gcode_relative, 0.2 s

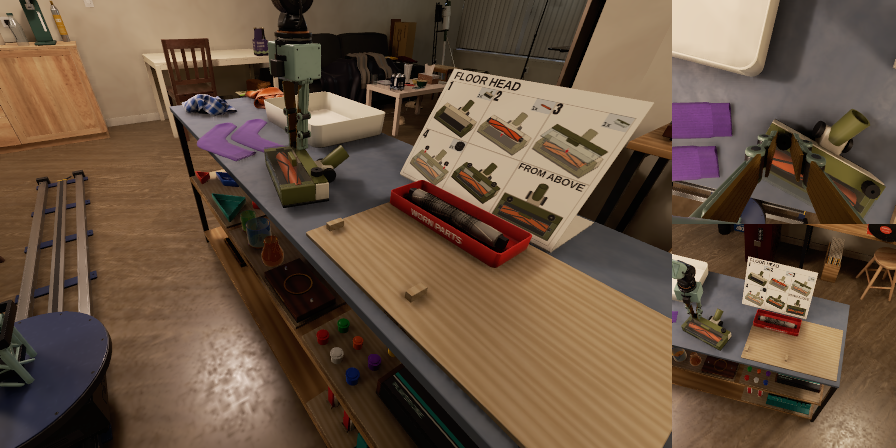R 896 -171 81, -1 0 -100, 12 -99 0, 26. Base. Camera 486 -966 391, 47 68 -56, 83 -56 1

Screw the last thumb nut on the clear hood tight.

G91 G1 X0.0 Y0.0 Z0.0 A0.0 B0.0 C-4.3 S36.5
